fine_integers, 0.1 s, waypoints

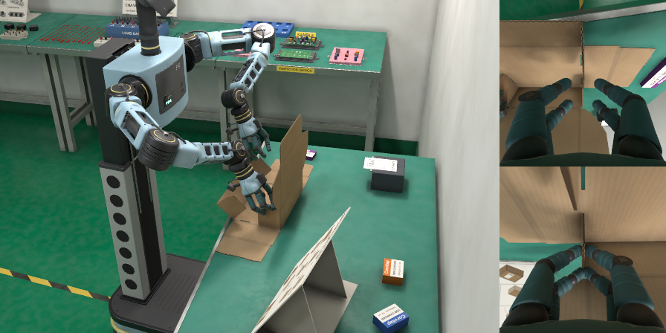R 504 -154 75, 52 -1 -85, 2 100 0, 0, tips 18 -6 131, 19 8 131, -19 7 130, -19 -3 127. L 395 93 128, 45 -1 -89, 2 100 0, 31, tips 18 24 131, 19 -23 131, -19 -23 131, -19 23 131. Base. Camera 1017 -1606 1193, -31 79 -53, 94 35 -2
50376,-15397,7497,232,25922,-22,0,1813,-599,13061,1857,794,13122,-1857,681,13013,-1857,-259,12730,39485,9258,12769,254,26731,-68,3067,1842,2355,13109,1857,-2331,13125,-1857,-2304,13132,-1857,2342,13105,0,0,0

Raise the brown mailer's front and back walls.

50540,-15386,6105,151,26232,-77,0,1834,170,12725,1857,-579,12512,-1857,-457,12501,-1857,715,12456,39637,9300,11467,231,26892,-7,2949,1853,2373,13229,1857,-2230,13125,-1857,-2284,13133,-1857,2240,13105,-22,37,5
